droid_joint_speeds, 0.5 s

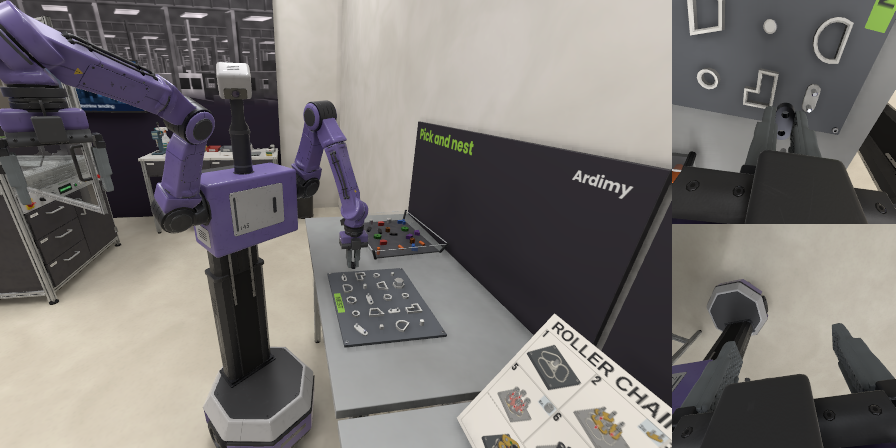R joints 157 -14 -72 77 78 -136 -11, 349 -472 1369, 0 0 -100, 0 -100 0, 94. L joints 160 -5 2 137 16 -27 -33, 355 234 950, 0 1 -100, -57 -82 -1, 18. Torso joints 778. Base. Camera 996 -501 1515, -65 65 -39, 70 71 1

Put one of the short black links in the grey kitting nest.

[0.00, 0.00, 0.00, 0.00, 0.00, 0.00, -0.01, 0.00, -0.04, -0.04, 0.09, 0.01, 0.02, 0.05, 0.05, 1.00, 0.000, 0.000, 0.000, 0.000]
